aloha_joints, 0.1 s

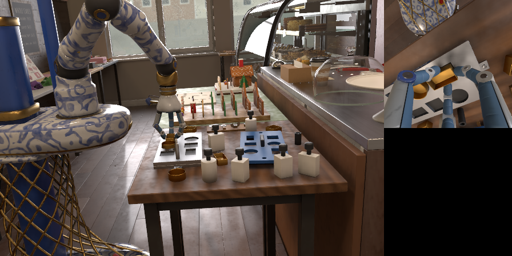R joints -127 -55 -114 134 -74 51 36, 376 19 40, -3 1 -100, 86 51 -2, 32, tips 0 -25 146, 19 10 146, -21 12 145. Torso joints 551. Base. Camera 534 -1208 411, -6 96 -27, 100 4 -7
[-2.209, -0.968, -1.987, 2.341, -1.299, 0.884, 0.629, 0.22, 0.000, -0.025, 0.146, 0.019, 0.010, 0.146, -0.021, 0.012, 0.145, 0.551, 0.000, 0.000, 0.000]

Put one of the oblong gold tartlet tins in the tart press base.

[-2.224, -0.944, -2.002, 2.378, -1.369, 0.855, 0.706, 0.12, 0.000, -0.014, 0.142, 0.012, 0.007, 0.143, -0.012, 0.002, 0.140, 0.551, 0.000, 0.000, 0.000]
